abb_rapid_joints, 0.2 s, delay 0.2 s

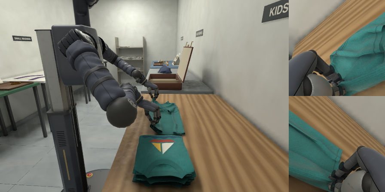R joints 40 42 -89 133 -4 -99 97, 384 -133 61, 15 -3 -99, 97 -19 15, 0, tips 15 38 124, 22 51 126, 5 51 126, -12 47 122, -27 49 109. L joints 33 71 -69 125 12 -46 68, 451 258 61, 14 -3 -99, -97 19 -15, 0, tips 15 -37 126, 21 -52 126, 7 -51 127, -12 -47 122, -28 -49 109. Torso joints 742. Base. Camera 261 -907 443, 9 95 -29, 99 -10 -2
T_ROB_R: MoveAbsJ [40.2,42.3,-88.5,133.1,-4.0,-98.5,96.6], vmax, fine, tool0;
T_ROB_R: g_MoveTo 0.0;
T_ROB_R: Set_thumb [15.3,38.1,124.5];
T_ROB_R: Set_index [21.8,51.1,125.8];
T_ROB_R: Set_middle [4.9,51.5,125.5];
T_ROB_R: Set_ring [-12.2,47.1,121.6];
T_ROB_R: Set_little [-27.1,48.8,109.3];
T_ROB_L: MoveAbsJ [33.1,70.9,-69.3,124.5,11.9,-46.0,68.3], vmax, fine, tool0;
T_ROB_L: g_MoveTo 0.0;
T_ROB_L: Set_thumb [14.7,-36.9,125.8];
T_ROB_L: Set_index [20.5,-52.2,126.2];
T_ROB_L: Set_middle [6.7,-51.3,126.9];
T_ROB_L: Set_ring [-12.3,-47.0,121.9];
T_ROB_L: Set_little [-27.6,-49.1,109.1];
Set_torso [742.4];
Set_base [0.0,0.0,0.0];

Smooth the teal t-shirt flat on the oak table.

T_ROB_R: MoveAbsJ [41.6,42.9,-86.8,134.8,-2.7,-99.9,95.2], vmax, fine, tool0;
T_ROB_R: Set_thumb [19.8,76.0,104.0];
T_ROB_R: Set_index [18.3,27.5,115.0];
T_ROB_R: Set_middle [5.0,40.2,119.3];
T_ROB_R: Set_ring [-12.1,46.8,121.5];
T_ROB_R: Set_little [-27.0,48.8,109.3];
T_ROB_L: MoveAbsJ [35.1,71.5,-68.2,125.4,14.6,-46.7,66.6], vmax, fine, tool0;
T_ROB_L: Set_thumb [20.3,-79.5,103.0];
T_ROB_L: Set_index [19.1,-29.0,115.3];
T_ROB_L: Set_middle [4.8,-37.1,119.0];
T_ROB_L: Set_ring [-12.3,-46.9,121.9];
T_ROB_L: Set_little [-27.1,-49.4,109.0];
Set_base [-0.1,0.0,0.0];
